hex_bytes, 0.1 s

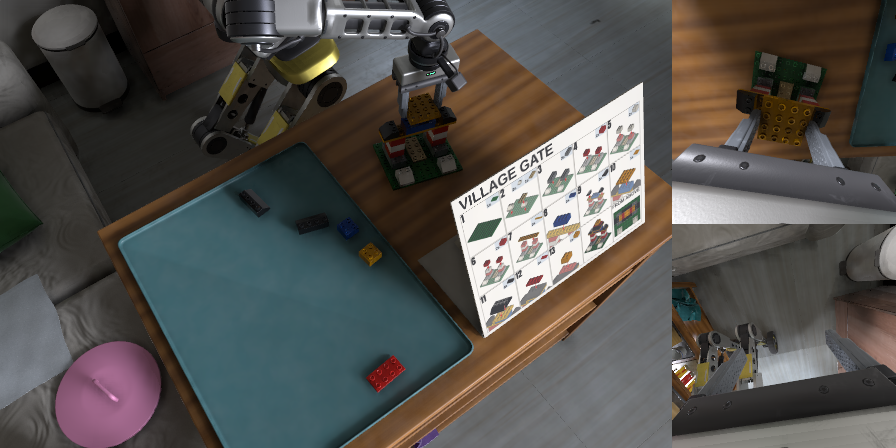R -697 848 1261, 0 100 0, -56 0 83, 110. L 133 805 739, 0 100 0, -95 0 -31, 63. Base. Camera 1735, -4 86 51, 100 4 0

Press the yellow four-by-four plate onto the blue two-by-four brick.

8008008008008008000008017FC854800800800855800800800
